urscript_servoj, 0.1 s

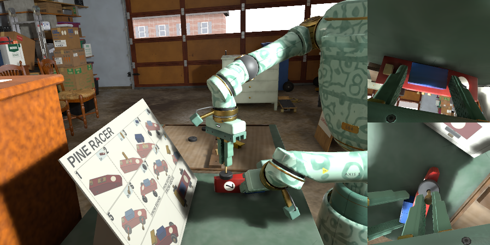R joints 80 6 -75 61 102 -110 -105, 582 -34 831, 0 1 -100, 23 -97 -1, 11. L joints 52 18 -48 66 115 -88 -55, 525 29 765, -16 -75 -64, 97 -23 2, 63. Torso joints 268. Base. Camera 939 604 1175, -34 -89 -30, -93 37 -6
servoj([1.4025, 0.1070, -1.3052, 1.0639, 1.7838, -1.9228, -1.8412]) # right
rq_move(229) # right
servoj([0.9153, 0.3124, -0.8401, 1.1434, 2.0134, -1.5363, -0.9593]) # left
rq_move(108) # left
set_torso([0.268])
set_base([0.000, 0.000, 0.0000])

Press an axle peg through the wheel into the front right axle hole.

servoj([1.3889, 0.1020, -1.3063, 1.0512, 1.7592, -1.9004, -1.8591]) # right
rq_move(255) # right
servoj([0.9155, 0.3119, -0.8398, 1.1418, 2.0142, -1.5368, -0.9604]) # left
set_base([0.000, 0.000, 0.0001])
